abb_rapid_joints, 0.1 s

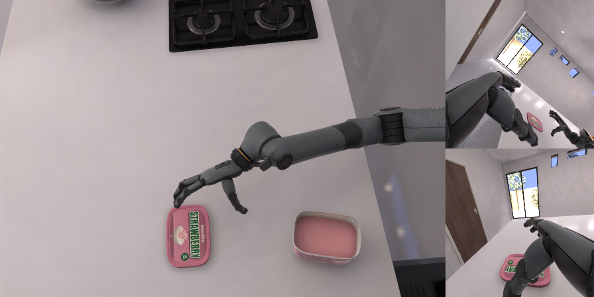R joints 33 32 -15 85 58 -42 33, 749 -164 127, 24 72 -64, 96 -11 25, 96, tips 17 -36 107, 32 130 106, 6 131 108, -21 131 104. L joints -22 32 28 137 -101 44 -125, 451 223 274, 47 -86 -19, -88 -47 -3, 96, tips 17 13 122, 29 -106 124, 6 -107 125, -18 -107 121. Torso joints 717. Camera 671 247 1166, 3 -49 -87, -100 6 -7
T_ROB_R: MoveAbsJ [33.5,32.2,-14.9,85.1,58.1,-42.2,32.8], vmax, fine, tool0;
T_ROB_R: g_MoveTo 96.0;
T_ROB_R: Set_thumb [16.7,-36.5,106.8];
T_ROB_R: Set_index [31.8,129.7,106.3];
T_ROB_R: Set_middle [5.6,130.9,107.6];
T_ROB_R: Set_ring [-20.5,130.9,103.7];
T_ROB_L: MoveAbsJ [-21.9,32.1,27.9,136.9,-101.4,43.9,-125.3], vmax, fine, tool0;
T_ROB_L: g_MoveTo 96.0;
T_ROB_L: Set_thumb [16.8,12.6,122.0];
T_ROB_L: Set_index [29.1,-105.9,123.5];
T_ROB_L: Set_middle [5.6,-106.9,124.6];
T_ROB_L: Set_ring [-18.0,-107.0,121.0];
Set_torso [716.9];

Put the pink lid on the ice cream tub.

T_ROB_R: MoveAbsJ [34.6,32.0,-15.7,84.2,61.9,-43.2,36.8], vmax, fine, tool0;
T_ROB_R: Set_thumb [16.7,-36.7,106.8];
T_ROB_R: Set_index [31.7,129.7,106.3];
T_ROB_R: Set_middle [5.6,130.1,108.0];
T_ROB_R: Set_ring [-20.3,131.0,103.7];
T_ROB_L: MoveAbsJ [-21.9,32.1,27.9,137.0,-101.4,43.9,-125.3], vmax, fine, tool0;
